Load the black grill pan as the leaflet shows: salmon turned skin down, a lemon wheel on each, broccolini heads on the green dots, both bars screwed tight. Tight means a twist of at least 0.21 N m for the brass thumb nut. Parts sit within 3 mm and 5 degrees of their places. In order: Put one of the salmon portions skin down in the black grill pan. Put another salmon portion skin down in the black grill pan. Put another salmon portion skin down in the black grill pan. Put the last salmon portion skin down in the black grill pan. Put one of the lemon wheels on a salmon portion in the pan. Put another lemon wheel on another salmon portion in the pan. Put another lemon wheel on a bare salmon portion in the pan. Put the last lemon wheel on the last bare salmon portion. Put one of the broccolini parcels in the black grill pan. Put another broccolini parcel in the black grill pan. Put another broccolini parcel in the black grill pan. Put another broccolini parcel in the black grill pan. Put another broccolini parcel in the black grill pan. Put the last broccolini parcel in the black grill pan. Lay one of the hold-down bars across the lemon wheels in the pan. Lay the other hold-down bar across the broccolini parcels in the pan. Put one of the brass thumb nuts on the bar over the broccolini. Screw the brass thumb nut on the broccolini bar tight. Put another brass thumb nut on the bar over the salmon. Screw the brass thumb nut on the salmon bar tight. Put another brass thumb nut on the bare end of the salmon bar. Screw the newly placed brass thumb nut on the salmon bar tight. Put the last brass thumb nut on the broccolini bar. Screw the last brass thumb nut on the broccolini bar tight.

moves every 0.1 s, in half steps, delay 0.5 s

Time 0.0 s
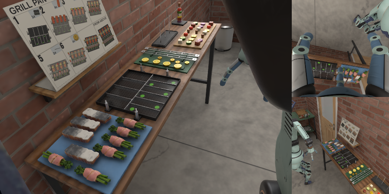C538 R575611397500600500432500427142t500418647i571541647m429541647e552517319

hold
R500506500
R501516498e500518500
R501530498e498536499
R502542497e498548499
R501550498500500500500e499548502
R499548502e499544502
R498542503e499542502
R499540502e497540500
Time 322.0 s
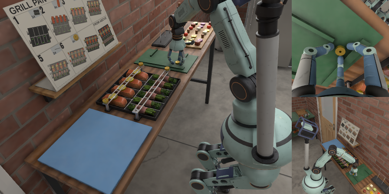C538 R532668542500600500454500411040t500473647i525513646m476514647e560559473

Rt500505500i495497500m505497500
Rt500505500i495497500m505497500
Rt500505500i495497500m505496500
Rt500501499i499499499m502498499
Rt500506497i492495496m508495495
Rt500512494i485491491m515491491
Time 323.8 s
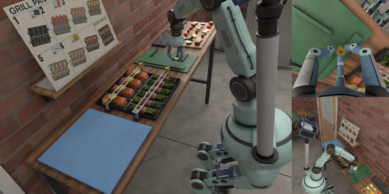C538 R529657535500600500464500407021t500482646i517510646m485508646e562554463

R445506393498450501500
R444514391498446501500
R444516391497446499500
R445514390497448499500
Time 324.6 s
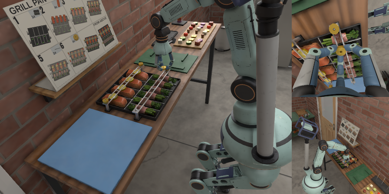C538 R505649491500600501537501407020t500482646i518509646m486509646e567547443

R445496390498448501500
R447492393497448499500
R447490396497448499500
R450496408498454501500
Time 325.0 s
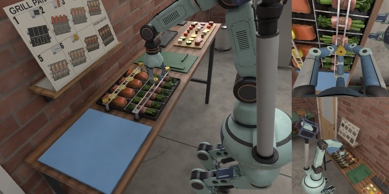C538 R494651468500600500570500428020t500482646i518509646m486509646e566547441

R458506427498464501500
R467514447498474501500
R480516470498484501500
R490512485498492501500
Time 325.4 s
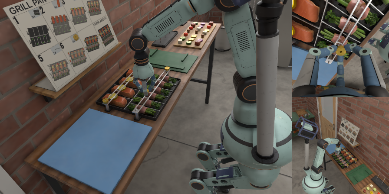C538 R484650447500600501590500456020t500482646i518509646m486509646e561549439

hold
R499502498
hold
R500500500
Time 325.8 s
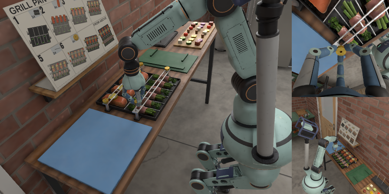C538 R474651430500600501599500484020t500482646i518509646m486509646e553552436

R500500500
R497504499i480490489m518491490
R497510499
R499512498
R500510500
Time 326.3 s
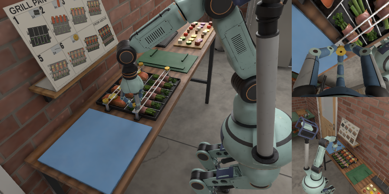C538 R473652429500600500599500486020t500482646i518509646m486509646e552552436

R500510500
R500508500
hold
hold
hold
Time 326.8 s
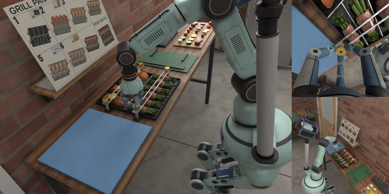C538 R473654429500600500599500486020t500482646i517510646m485509646e551553436

R500504500i479488488m519491490
R500508500
R500508500
R500504500500504500500
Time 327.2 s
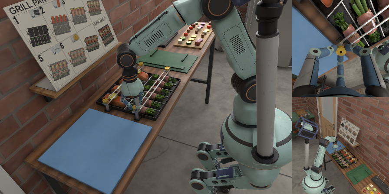C538 R473655429500600500599500486020t500482646i517510646m485509646e550553435

R498500501500526500500
R498500501500554500500
R498500501500584500500
R499500503500606500500
R499500503500618500500
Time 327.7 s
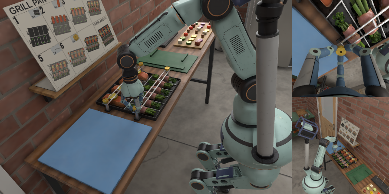C538 R473657429500600500599500486021t500483646i517510646m485509646e550553435

R501498502500616500500
R501498502500620500500
R501498502500618500500
R501498502500618500500
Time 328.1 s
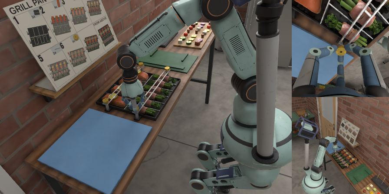C538 R473657429500600500587500451021t500483646i518509646m486509646e550553435

R501498502500620500500
R503498501500618500500
R502498499500618500500t501515493i478490488m519490489
R502498499500618500500
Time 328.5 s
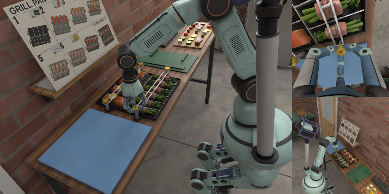C538 R473657429500600500517500401021t500482646i518509646m486509646e550553436

R502498499500618500500
R502498499500618500500
R502498499498618501500
R501498497498616501500
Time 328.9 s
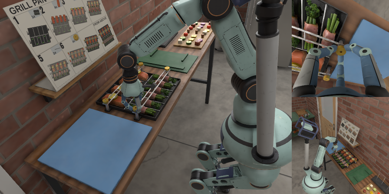C538 R473657430500600500426500433021t500482646i518509646m486509646e550553436

R501498497500618500500
R501498497500620500500
R499498498500618500500
R499498498500618500500
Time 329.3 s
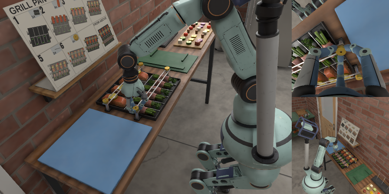C538 R474657430500600500401500514021t500483646i517510646m485509646e551553436

R499498498500620500500
R499498498500618500500
R497498499500616500500
R497498499501618502500
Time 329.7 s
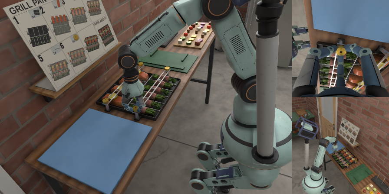C538 R474657429500600500448500585020t500483646i517510646m485509646e550553436

R497498499501616502500
R497498499500596500500t501514493i479488488
R498498501500572500500
R500498500500538500500
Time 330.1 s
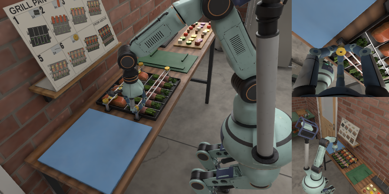C538 R474657429500600500534500594020t500483646i517510646m485509646e550553435

R500498500500514500500
hold
hold
Rt501511495i483491491m515492492
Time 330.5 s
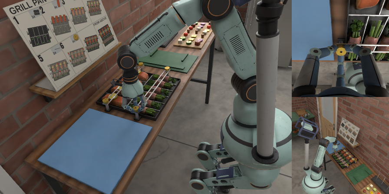C538 R473657429500600500587500549020t500483646i517510646m485509646e550553435

Rt500504499i494497498m505497498
Rt500499500i501500500m499501500
Rt500497500i503501500m497502500
Rt500495499i504502499m496502499
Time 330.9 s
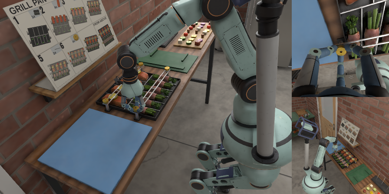C538 R473657429500600500594500533022t500482646i518510647m485510647e550553435

Rt500493499i505503499m493503499
Rt500495500i503502500m495502500
Ri501501501
R500500500500496500500
R500498500500472500500i499500500
R500498500500444500500
R500498500500416500500
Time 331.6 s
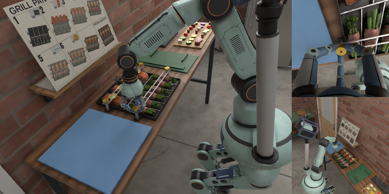C538 R473656429500600500594500533034t500476646i523513646m479512646e550553435

R500498500500394500500
R500498500500384500500
R500500500500382500500
R500500500500380500500
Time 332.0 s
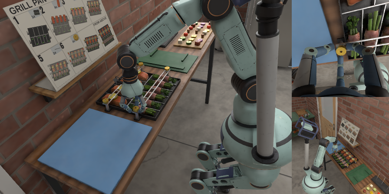C538 R473656429500600500588500547036t500474646i523513647m478513646e550553435

R501500502500382500500
R501500502500382500500
R498500501500382500500
R498500501500382500500
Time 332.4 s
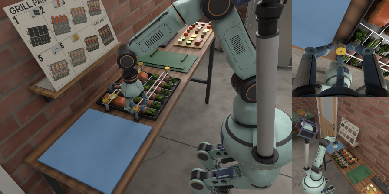C538 R473656429500600500529500596036t500474646i522513647m478513646e550553435

R500500500500382500500
R500500500500382500500
R500500500502384499500
R500500500502380499500
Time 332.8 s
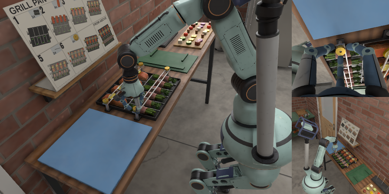C538 R473656429500600500454499589036t500474646i522513647m478513646e551553435

R500500500500380500500
R500500500500380500500
R500500500500382500500
R500500500500382500500
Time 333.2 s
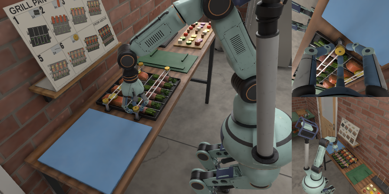C538 R473656429499600500401499510036t500474646i522513647m478513646e550553435

R500500500502382499500
R500500500502382499500
R500500500500382500500
R501502502500382500500
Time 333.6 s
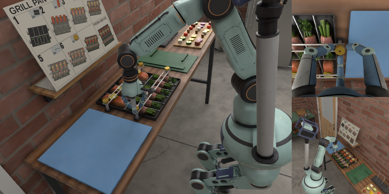C538 R473656429499600500430500429036t500474646i522513647m478513646e551553436

R501502502500382500500
R500502500500384500500
R500502500500388500500
R500502500500404500500
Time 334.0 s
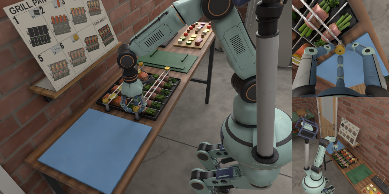C538 R473656429500600500511500401036t500474646i522513647m478513646e550553436

R500500500500428500500
R500500500500460500500
hold
hold
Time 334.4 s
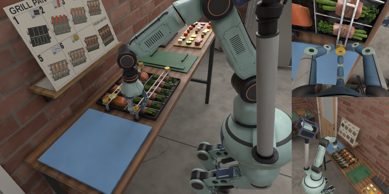C538 R473656429500600500584500445036t500474646i522513647m478513646e550553436

hold
Rt500504500i496497500m504497500
hold
Rt500504501i496497500m504497500
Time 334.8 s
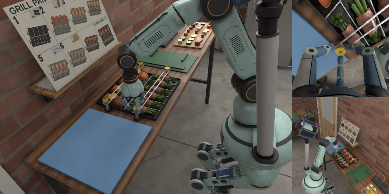C538 R473656429500600500599500487036t500474646i522513647m478513646e550553436

Rt500504501i495498500m504498500
Rt500504500i495498500m504498500
Rt500506500i499500500m501500500
Rt500503499i496498498m504498498
Rt500508497i489494495m510494495
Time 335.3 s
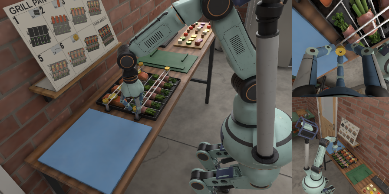C538 R473656429500600500599500487029t500478646i519511647m481511647e550553436

Rt500512494i483490491m516490491
Rt500513493i482489490m517490491
R500500500500514500500
R500500500500540500500
R500498500500570500500
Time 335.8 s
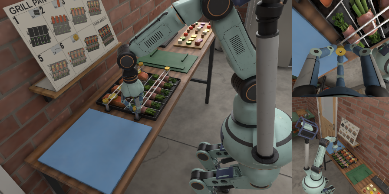C538 R473656429500600500599500487022t500482647i517510647m483510647e550553436

R500498500500598500500
R498500501500614500500
R500498500500620500500
R500498500500618500500
R500500500500616500500
